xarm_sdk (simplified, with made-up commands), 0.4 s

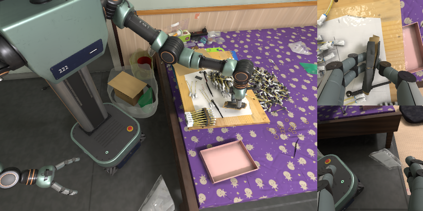R 261 -317 570, 52 62 -59, 73 -68 -7, 126, tips 0 -75 146, 12 74 147, -12 74 147. L 696 419 703, 20 15 -97, 54 -84 -2, 9, tips 0 14 146, 12 -12 147, -12 -12 147. Camera 683 -233 1390, -35 47 -81, 79 61 1
right.set_servo_cartesian([261.4, -316.8, 570.2, -173.1, -53.6, 41.1])
right.set_gripper_position(850)
right.move_thumb(0.0, -74.9, 145.6)
right.move_index(11.5, 73.6, 146.7)
right.move_middle(-11.5, 73.6, 146.7)
left.set_servo_cartesian([696.4, 419.1, 703.3, -179.1, -14.5, 32.2])
left.set_gripper_position(60)
left.move_thumb(0.0, 14.1, 146.2)
left.move_index(11.5, -11.8, 146.6)
left.move_middle(-11.5, -11.9, 146.7)

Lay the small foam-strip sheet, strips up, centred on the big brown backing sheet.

right.set_servo_cartesian([261.5, -316.8, 570.1, -173.2, -53.6, 41.2])
left.set_servo_cartesian([701.2, 411.8, 696.1, -179.0, -14.5, 22.8])
left.set_gripper_position(49)
left.move_thumb(0.0, 13.2, 146.1)
left.move_index(11.5, -11.5, 146.6)
left.move_middle(-11.5, -11.5, 146.8)
